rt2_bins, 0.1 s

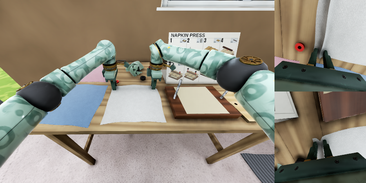R 685 -124 13, 0 0 -100, -100 3 0, 20. L 690 112 13, 0 0 -100, -100 2 0, 20. Base. Head -3 41. Camera 246 -4 359, 75 -4 -66, -5 -100 0

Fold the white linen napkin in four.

0 128 128 128 128 129 128 210 128 128 128 128 128 128 209 128 128 128 128 128
